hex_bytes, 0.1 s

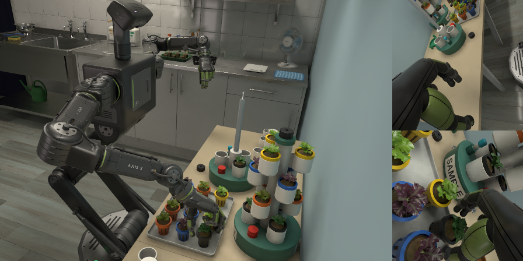R 65 674 686, 10 95 -29, 96 -1 29, 63, tips 15 8 124, 24 86 125, 7 86 125, -10 40 66, -22 40 59. L 61 472 1534, 0 100 -1, -19 1 98, 61, tips 15 -8 124, 23 -85 125, 7 -85 125, -10 -40 66, -21 -39 60. Base. Camera 734, 2 44 90, 100 -6 0

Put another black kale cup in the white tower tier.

80380180A8008008005678008008008008008008008008008008008008008008008008008008008008005BE800800800800800800800800800800800800800800800800800800
